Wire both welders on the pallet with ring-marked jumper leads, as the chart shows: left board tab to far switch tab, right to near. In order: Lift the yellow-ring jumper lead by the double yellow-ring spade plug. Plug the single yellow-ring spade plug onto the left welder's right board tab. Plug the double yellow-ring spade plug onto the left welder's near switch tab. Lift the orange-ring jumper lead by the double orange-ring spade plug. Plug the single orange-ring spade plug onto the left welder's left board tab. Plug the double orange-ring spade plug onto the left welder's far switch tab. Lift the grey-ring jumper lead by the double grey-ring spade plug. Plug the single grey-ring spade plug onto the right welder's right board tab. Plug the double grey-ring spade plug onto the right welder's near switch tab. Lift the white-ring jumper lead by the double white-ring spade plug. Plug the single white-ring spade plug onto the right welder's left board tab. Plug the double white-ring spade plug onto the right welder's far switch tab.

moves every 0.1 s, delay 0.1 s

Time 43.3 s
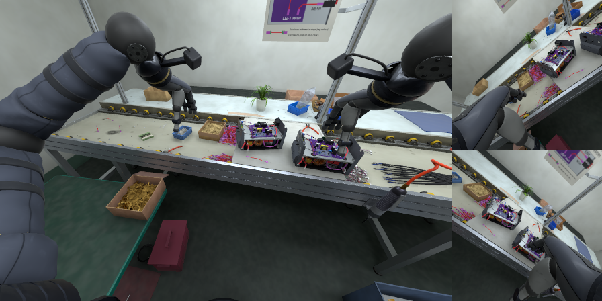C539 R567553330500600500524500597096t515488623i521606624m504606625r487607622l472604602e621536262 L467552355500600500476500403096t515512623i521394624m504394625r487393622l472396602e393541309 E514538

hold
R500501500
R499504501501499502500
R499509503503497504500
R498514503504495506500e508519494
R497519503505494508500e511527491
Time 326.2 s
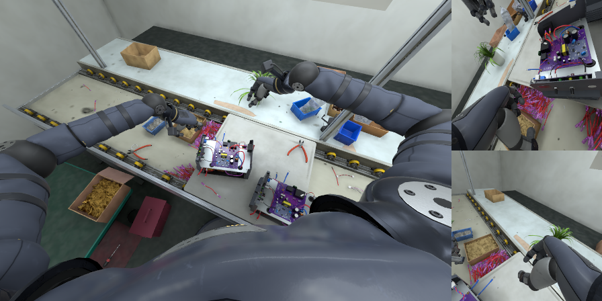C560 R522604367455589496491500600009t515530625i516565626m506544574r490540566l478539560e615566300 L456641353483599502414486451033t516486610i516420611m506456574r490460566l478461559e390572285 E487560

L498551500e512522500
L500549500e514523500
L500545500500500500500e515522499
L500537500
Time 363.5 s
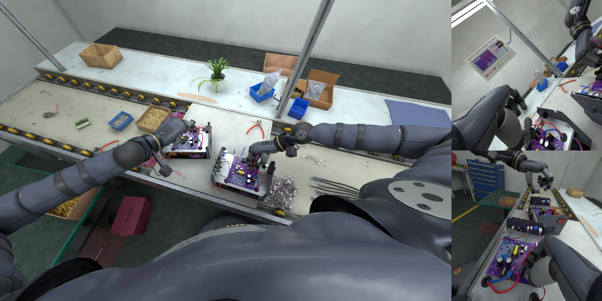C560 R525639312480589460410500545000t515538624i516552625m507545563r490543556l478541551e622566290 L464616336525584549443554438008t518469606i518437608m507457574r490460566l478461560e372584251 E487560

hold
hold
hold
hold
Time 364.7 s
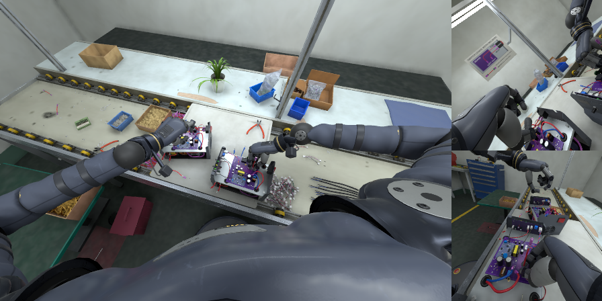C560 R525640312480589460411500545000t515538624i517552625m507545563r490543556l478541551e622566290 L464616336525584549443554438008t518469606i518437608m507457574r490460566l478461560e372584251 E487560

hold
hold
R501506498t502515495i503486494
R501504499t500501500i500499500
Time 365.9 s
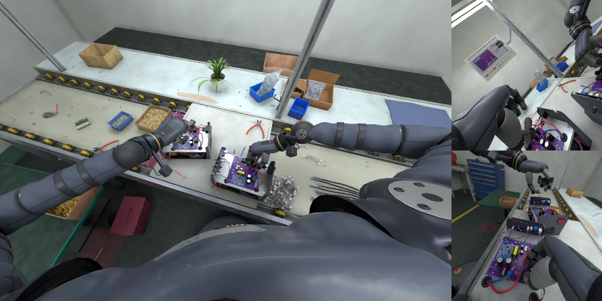C560 R525639312480589459410500544003t515533624i516559625m507544565r490542558l478541552e622566289 L464615336525584549443553438008t518469606i518437608m507457574r490460566l478461560e372584251 E487560

Rt500500501r500499504l501499503
Rm499501504l500500503 Lt500503504i499496506
Rm499500502r500500502l500500502 Lt500514514i497483515
Rm500500502r500500502 Lt501526518i497468516
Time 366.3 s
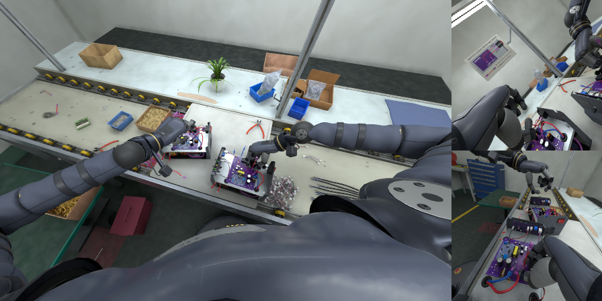C560 R525639312480589459410500544004t515533625i516560625m506544572r490541563l478540557e622566289 L464616336525584549443553438011t518471609i517434612m507456574r490460566l478461560e372584251 E487560

Rm500500502r500500502 Lt498535512i499465508
Rr500500502l501500501 Lt499528502
Lt497516498i501491498
hold
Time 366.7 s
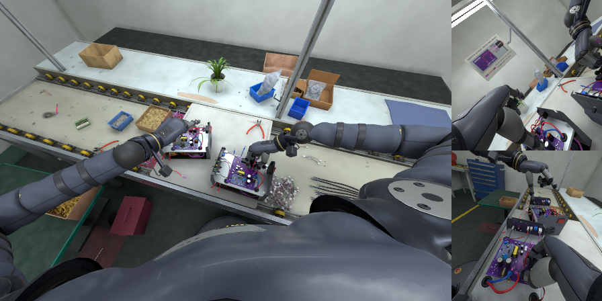C560 R525639312480589459410500544003t515534625i516560625m506544574r490541565l479540559e622566289 L464616336525584549443553438068t517509624i515396624m507456574r490460566l478461560e372584251 E487560

hold
hold
hold
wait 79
R503488507t500498500i500501501 L514495497496498500500t500488501i500514502e506501513
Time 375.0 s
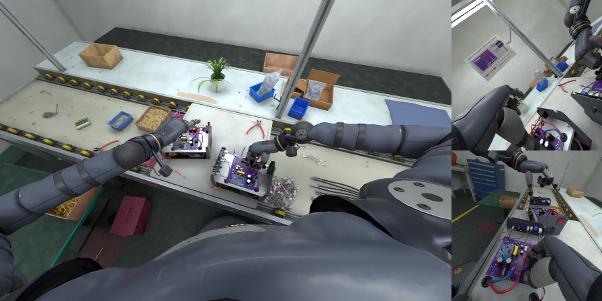C560 R525639312480589459410500544003t515534625i516560625m506544574r490541566l479540559e622566289 L464616336525584549443553438072t515512623i515395623m507456574r490460566l478461560e372584251 E487560

R507476514498502500500 L529489494492495500500t500484501i500519502e515505528
R510476517495507497500i500501500 L541484493489493501500t500486501i500516501
R512482516492512495500m500500501l500499501 L548482492487491501500t500488500i500512500
R511487515490515494500 L550481490486490502500t500487500i500512500
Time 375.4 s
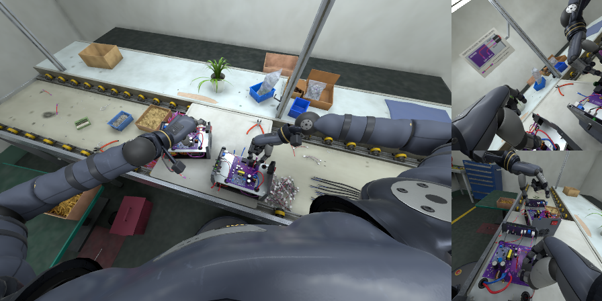C560 R527631316480588457413504549006t515532625i516561626m506544574r490541566l479540559e624563288 L475612334522588541447546429048t515497624i515412625m507456574r490460566l478461560e378586262 E487560

R511490514490515493500 L550482490485491502500t500487500i500512500
R510492511489513492500 L549482490485491501500t500489500i500512500e559497551
R509493508488512492500 L548482490485491500500t500491500i500512500
R509494506488512492500 L544486490485492498500t500491500i500511500
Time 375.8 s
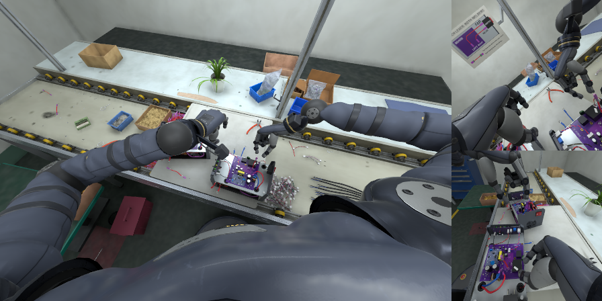C560 R532626322479583448426521564006t515532625i516561625m506544575r490541566l479539560e624560288 L496604328517596523458528414026t515483625i515427625m507456574r490460566l478461560e401589284 E487560

R509495504487511492500 L538490490485493494500t500490500i500506500
R508495504487510492500 L527496491486495490500t500498500
R507496503487510491500e496497508 L517501492488497487500t501496499i501507499m500500499r500500499l501499499
R507496503487510491500e496496508 L508505493490499485500t500497500i500502500m500500501r500500501l501500500
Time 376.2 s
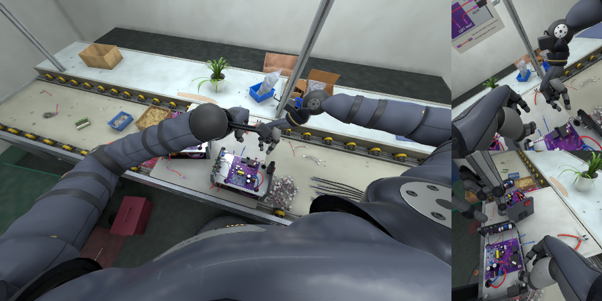C560 R536623324478574437442542569006t515532625i516561625m506544575r490541566l479539560e623560290 L513600323523597503468510406011t515473625i515437626m507456574r490460566l478461560e420590293 E487560

R508496503487510492500 L501509495492500484500t500497499i500502499r500500501
R509497503486510492500 L497511495493501483500t500493499i500504499m500500498r500500498l500500498
R509497502486509491500 L496512495493501482500t500499500i500499500m499500500r500500499l500499500
R508497502487509491500 L495513495493501482500t500497499i500503499m500500499r500500499l500500499
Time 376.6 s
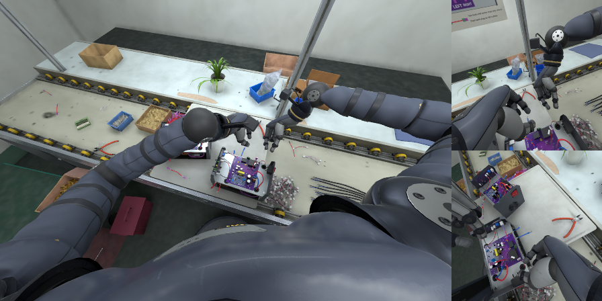C560 R540622324476563426459563566006t515532625i516561625m506544575r490541566l479539560e621559293 L516603320546588490470504405005t515469624i516441625m507456574r490460566l479461559e417600285 E487560

R508497501487510492500 L495513496494501482500t500501501i500496501m500500502r500500501l500500501
R509498499488512492500 L495513496494501483500m500500501r500500501
R509499497489512491500 L495514495493501483500
R509500495490513491500 L495514495493501482500
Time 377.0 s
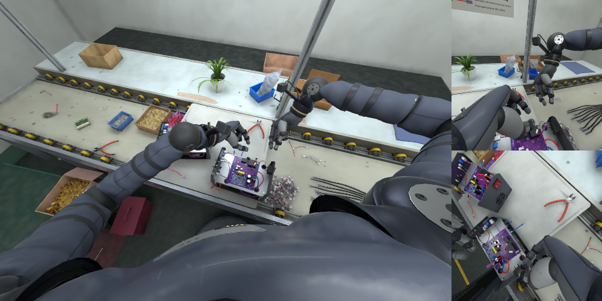C560 R543620325472552419476578558006t515532625i516561625m506544575r490541566l479539560e620559295 L515607318565574482470503405004t515467624i516441625m506456574r490460565l479461559e409609271 E487560

R508502493492514491500 L495514495493501482500
R507503490494515491500 L496514495493501483500e487506478
R506505487496515492500 L496513496494501484500
R506506484497516492500 L497508497496500490500
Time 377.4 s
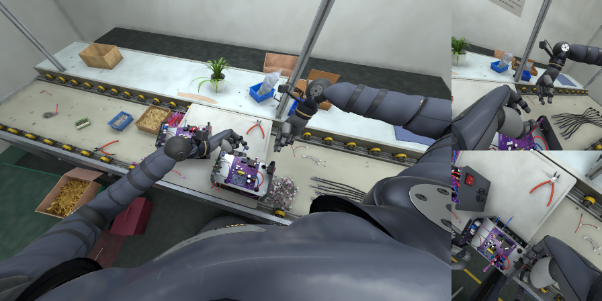C560 R546620322461545420499587550006t515532625i516561625m506544575r490541566l479539560e622558292 L514613316581552474469501405006t515468625i516439626m506456574r490460566l479461559e403613259 E487560

R505506483498516491500
R505506483499516491500
R505507483499516491500
R505507483499516492500
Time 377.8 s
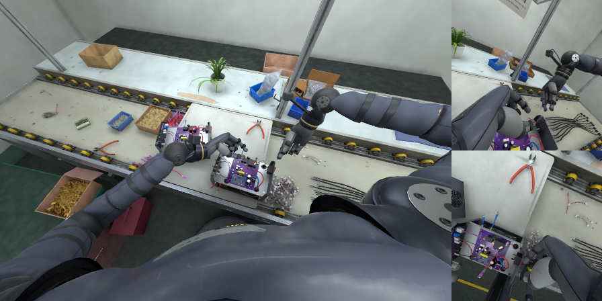C560 R548623316448548429522587544006t515532625i516561625m506544575r490541566l479539560e626555285 L513615315587541471469500405006t515468625i516439626m506456574r490460566l479461559e402614257 E487560

R504506485499515492500
R502503491500509495500
hold
R500500500
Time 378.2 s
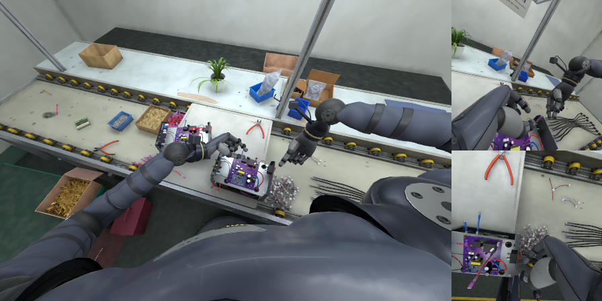C560 R550626309439555442542584535006t515532625i516561625m506544575r490541566l479539560e628553280 L513615315587541471469500405006t515468625i516439626m506456574r490460566l479461559e402614257 E487560

hold
R500500499t500505500i500496500 L501501500500500499500t500498500i500501500
R499502495t500506500 L503505498496497496500t500499500
R498504492499500500500t500506500i500495500 L505510497492494493500
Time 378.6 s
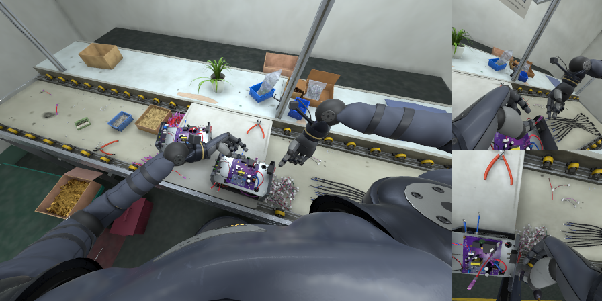C560 R550626309440555442542584535005t515533625i516561625m506544575r490541566l479539560e628553279 L513615315587540471469500405005t515468625i516439626m506456574r490460566l479461559e402614256 E487560

R497504490t500506500i501495500 L506512496491493491500
R496505491t500505500i501495500 L507511496491493491500
R497507494t500505500i501495500 L511510495493494493500
R497507497t501508498i501493498m500500499l500501499 L516508495496496496500
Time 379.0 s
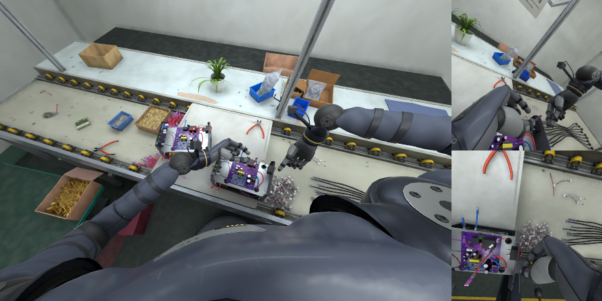C560 R549628305440554442542584535000t515540625i516554626m506544575r490541566l479539560e629554279 L516619313593526476477491403004t515467625i516440626m506456574r490460566l479461559e406619249 E487560

R498507499t502518493i503483493m500500497r500500497l501500498 L517506496498498498500
R498506500t502520492i503481492l501500497 L514504497
Rt500510496i500490496m500500497r500500497l501501497 L508503498
R499501500t500504498i498496498m500500497r500500497l501501497
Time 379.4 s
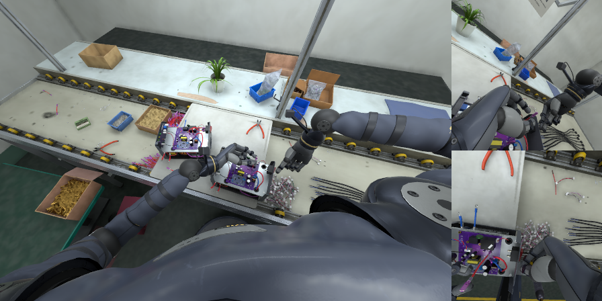C560 R548631305439554442542584535000t515543624i519552626m506544573r490541564l479539558e628555280 L522621312595521478480488403004t515467625i516440626m506456574r490460566l479461559e413623245 E487560

Rt501503498m500500497r500500497
R500500500t501504498i501496499m500500497r500501497l500500498
Ri501496499r500501499 Lt500495500i500504500
L500499500i500505500
